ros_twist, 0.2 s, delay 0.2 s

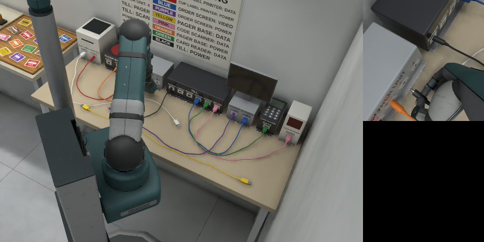R 320 557 888, -15 80 -58, 53 -43 -73, 1, tips 20 35 107, 19 56 107, 6 45 62. Base. Camera -119 -630 2039, 33 59 -74, 90 -42 6

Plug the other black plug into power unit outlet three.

twist: {linear: {x: 0.023, y: 0.022, z: -0.018}, angular: {x: 0.00, y: 0.00, z: 0.00}}
gripper: {position: 0.000}
thumb: {thumb_x: 0.000, thumb_y: 0.000, thumb_z: 0.000}
index: {index_x: 0.000, index_y: 0.000, index_z: 0.000}
middle: {middle_x: 0.000, middle_y: 0.000, middle_z: 0.000}
cmd_vel: {linear: {x: 0.000, y: 0.000}, angular: {z: 0.00}}
